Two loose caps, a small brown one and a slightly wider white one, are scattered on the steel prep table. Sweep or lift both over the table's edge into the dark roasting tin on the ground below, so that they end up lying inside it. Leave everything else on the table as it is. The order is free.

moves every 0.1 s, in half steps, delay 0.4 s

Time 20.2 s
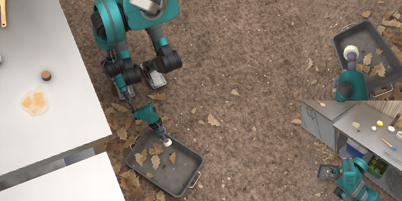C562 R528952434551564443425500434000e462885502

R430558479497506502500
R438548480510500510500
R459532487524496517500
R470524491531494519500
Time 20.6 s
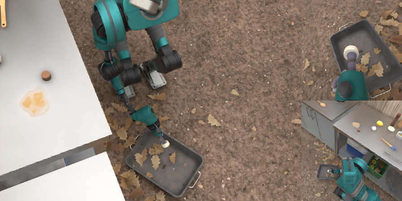C562 R524956433549564441424499435000e458885497

R473524491532492518500
R473524491532492518500
R471524492529492518500
R473522491528494516500
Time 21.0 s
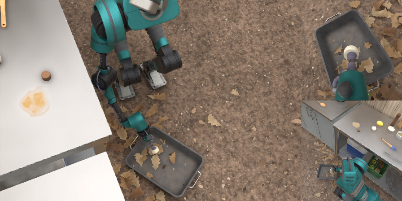C562 R512965429544571445423498436000e453882484

R477518493524494514500
R483514495519496511500
R490510497511498507500
R496504498505500503500
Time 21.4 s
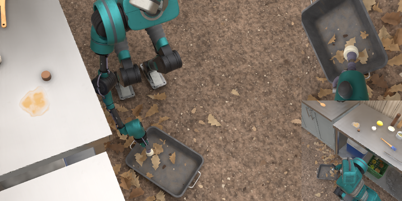C562 R506971428536587466427504432000e455879475

hold
hold
hold
R500506500e498504497
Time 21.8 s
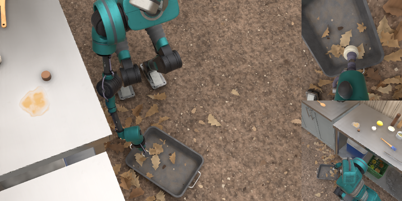C562 R501974426530593480429508430000e461877471

R498520501e494518492
R498536501e490534490
R500546500e499544493
R500550497e512544496
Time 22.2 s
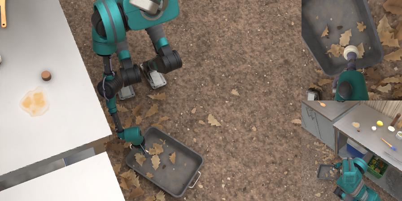C562 R502974426529594481429508431000e461877470

R502544499e506540495
R500540497e502536496
R500536497e506534498
R502534499e510530500
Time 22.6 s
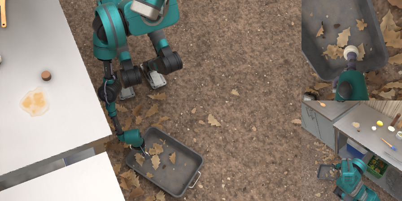C562 R501982427529594481429508431000e461883469

R500526500e498526497
R500514500e495514497
Re500504500
hold
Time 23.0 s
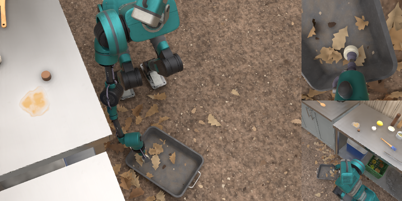C562 R501991426529594481429508431000e462891468

hold
hold
R500500500500500500530
hold
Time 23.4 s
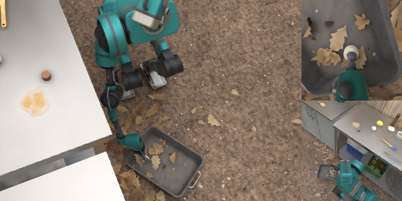C562 R502994426529594481429508431000e462895467

R500500500
hold
hold
hold
R500498500
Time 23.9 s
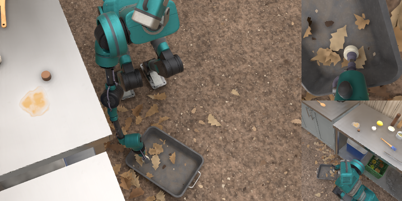C562 R501994426529594481429508431000e463894468

R502488499496498498500
R503480500492496493500
R502482503487494490500
R502484503480494485500
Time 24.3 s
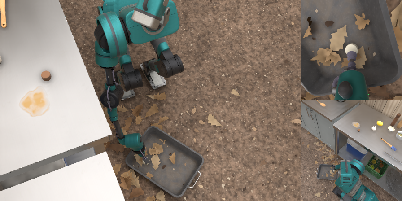C562 R502994426529594481429508431040e463894468

R504482502475498484500
R505478503470504488500
R509474505470508488500e475512546
R512470506471510490500e484516554
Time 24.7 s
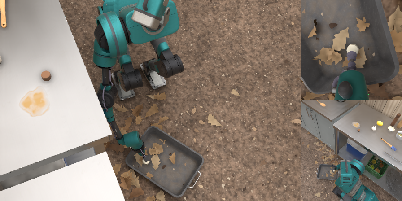C562 R502991426534591476431507428040e455894468

R515468506471512490500e491514556
R522464508471514490500e500514551
R530462512477514490500
R534464514483510491500
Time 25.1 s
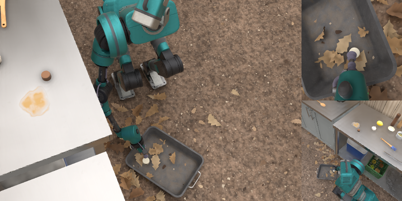C562 R503986427542580458430499429040e449897476

R529472510489506493500
R521482507496502495500
R511492504
hold
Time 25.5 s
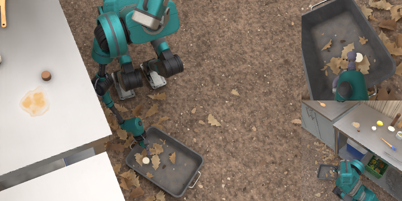C562 R508978429542567439423491437040e448900488

hold
hold
R500498500
R500494500e500496503
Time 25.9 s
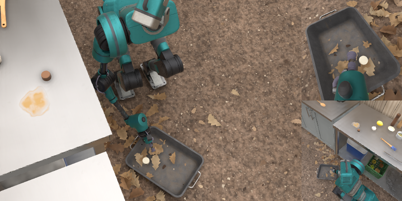C562 R513974430543563435421491439040e450901492

R500488503e498492504
R501480502e499488508
R500474500e500482510
R500466500e502476512
R500458500e500470513
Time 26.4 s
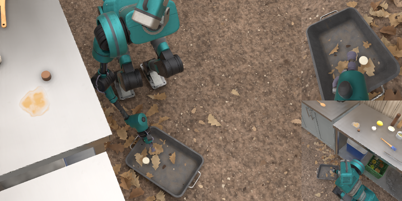C562 R513973430543563435421491439040e450901493

R502452499e502466516
R502446499e505464522
R500448500499502498500e505462519
R502450499e503460510
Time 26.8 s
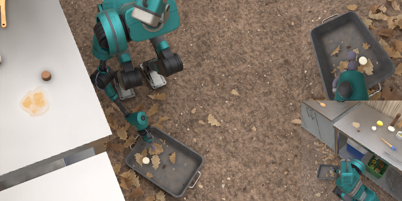C562 R513968430543563435421491439040e450897495

R500456497e501458502
R500458500e500456497
R502458499e499454493
R502458499e501454494
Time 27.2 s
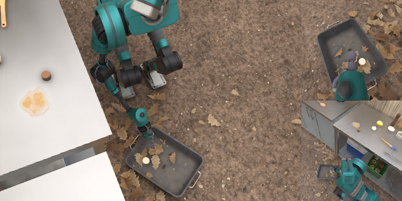C562 R513956430543562435421491439040e450889499

R500460500e500452490
R500460500e500450490
R499456498e499450493
R500458500e500450490
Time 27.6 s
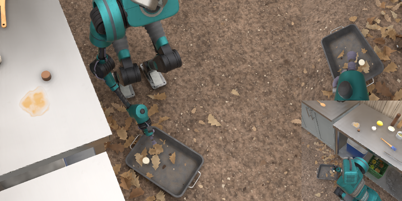C562 R513947430543562434421491440040e450879499

R502458499e501452492
R499460498e501452492
R500462500e500452490
R500462500e501452492
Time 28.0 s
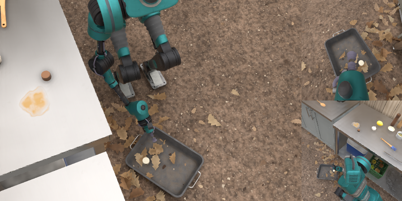C562 R513937430543562434421491440040e450868497

R500462500e502452493
R500458500e502454496
R500458500e502454496
R500462500e504454492
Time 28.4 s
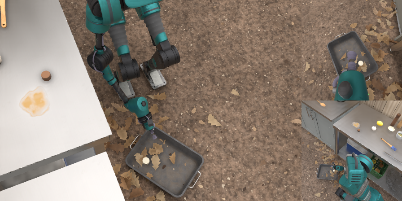C562 R513928430543562434421491440040e450858495

R502460499e502456496
R500462500e502458499
R498464501e502458496
R500460500e502458499
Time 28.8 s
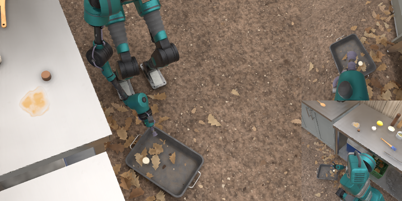C562 R513919430543562434421491440040e451847494

R500458500e501460502
R500462500e502460499
R500462500e502460499
R500460500e500460500
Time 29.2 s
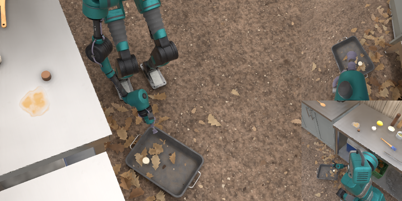C562 R513911429543562434421491440040e451838493

R501462502e500460500
R500460500e500462503
R499460498e501462502
R500458500e501460502
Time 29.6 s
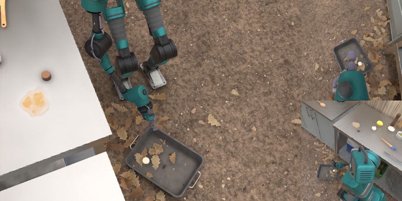C562 R513902429543562434421491440040e451829493

R501458502e501458502
R500458500e500458500
R500460500e502458499
R500462500e503456495
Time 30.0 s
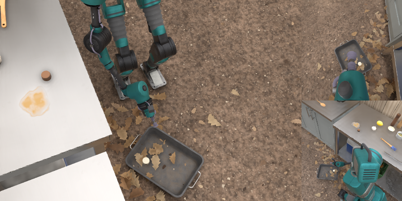C562 R513893429543562434421491440040e451820493

R500466500e507450487
R500474500e514446479
R498480501e510460484
R498488501e503478495
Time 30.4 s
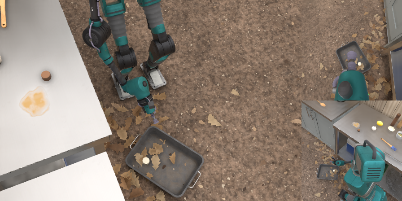C562 R513884430543562434421491440040e451811493

R498496501501498502500e502492499
R501500502e500498500
R500500500
hold
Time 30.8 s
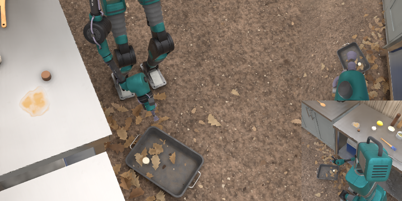C562 R513878430543562434421491440040e453800490

hold
hold
R514486489503500495500
R531472475510500490500
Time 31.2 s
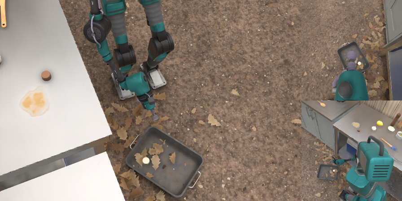C562 R513877430543563435421491439040e453799490

R546458461516500485500
R554448455518500481500
R546448458515500483500e522488483
R534458465511500488500e520496497
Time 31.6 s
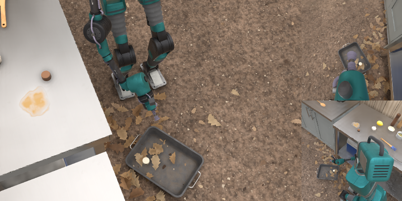C562 R515875429545563436421494439040e454799490

R525464470511500491500e517492492
R524462469511502491500
R531444455513502487500
R536428443518504483500
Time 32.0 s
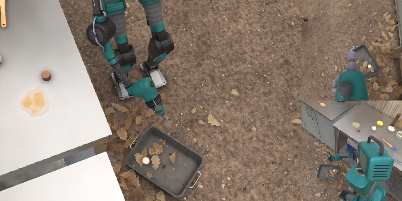C562 R525865420553564444421511439040e458796484

R533418435520506484500
R525414434519506485500
R513412433518506483500
R507412435518508483500
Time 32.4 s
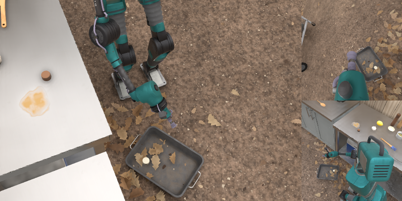C562 R531854411557564449422524442040e461793480

R500410436517510486500
R492410435516512488500
R485410436516512488500
R479410438516514488500
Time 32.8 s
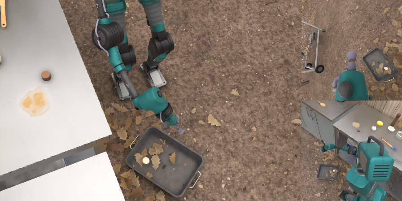C562 R536836397563563455423541451040e466784470

R474410442514514486500
R471410444514514486500
R465410446514516486500
R457410450514516486500
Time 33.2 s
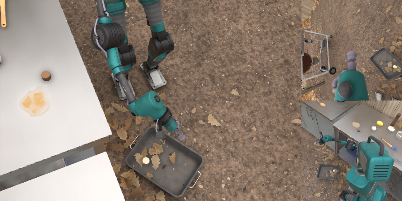C562 R533816382565562457424554464040e467773461

R451412457510512487500
R445412462506510488500
R436416474504508489500
R426420484501504492500
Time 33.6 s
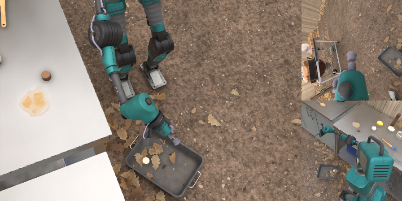C562 R526796370567560456428566479040e466761454

R418434499498500494500
R410442515496498498500e415518509
R407454531497496505500
R406462539499496508500
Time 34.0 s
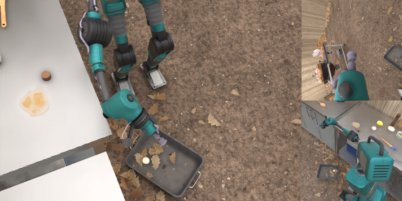C562 R513777363569556454433573487040e458754450

R406470546500498510500
R405474550501500514500
R406478555504500518500
R408482558508500519500
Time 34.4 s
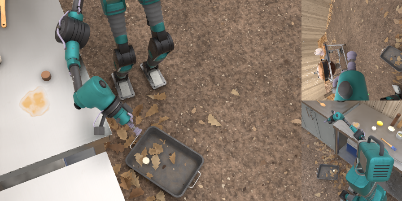C562 R493765368569556454432572485040e439757452

R409486559509502521500
R409488562510506525500
R411492565512508528500
R413496567514508530500e436466548
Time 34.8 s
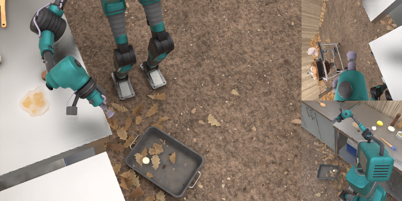C562 R472759379562564454424564486040e419756458

R413498567515510532500e443462548
R416500564516512533500
R420500564518514532500
R423502564516516530500
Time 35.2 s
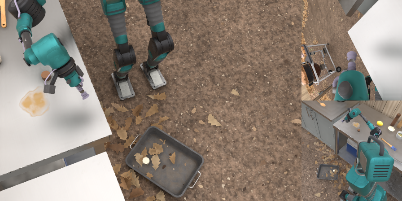C562 R453757394546578457413548495040e401749468

R426506564518516529500
R432510562520518528500
R443514553519518523500
R453518547519516518500
